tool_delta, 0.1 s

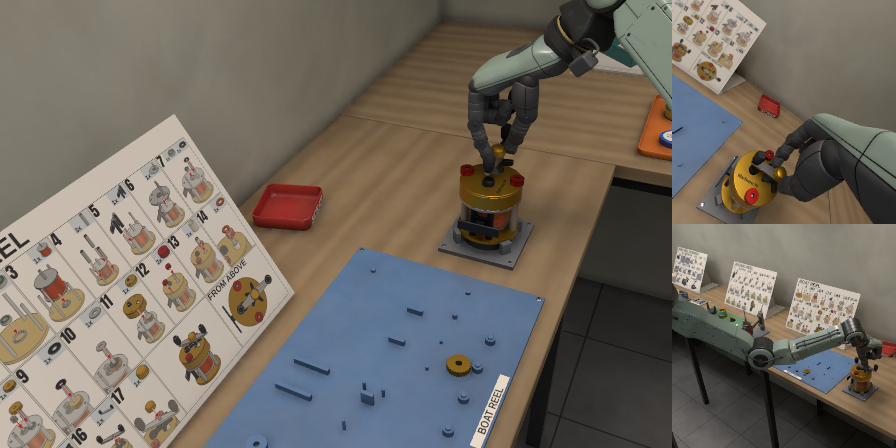R 197 484 819, -1 100 1, -85 -1 52, 0, tips 7 43 148, 33 69 151, 8 54 84, -13 51 75. Base. Camera 635, -5 60 80, 100 8 0

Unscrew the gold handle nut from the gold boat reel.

R500500500500500500505t498495500i502504500m500500500r500500500 B500500500
